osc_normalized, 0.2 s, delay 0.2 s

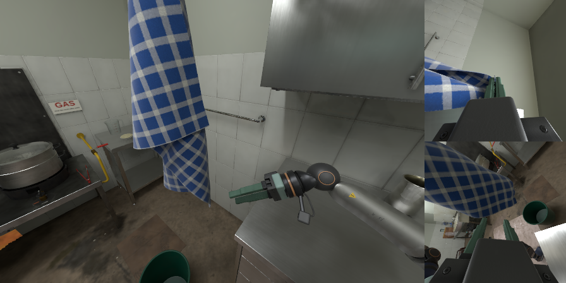R 420 -106 1081, 20 86 -47, 21 -50 -84, 37. L 474 61 1710, 98 -3 17, -14 40 91, 2. Head -5 28. Camera 131 -8 1429, 88 -8 -47, -9 -100 0

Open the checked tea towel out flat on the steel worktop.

[-0.022, 0.051, -0.006, 0.259, 0.351, -0.181, 0.07, 0.019, -0.011, 0.004, 0.011, -0.011, 0.034, 0.99, 0.000, 0.000]
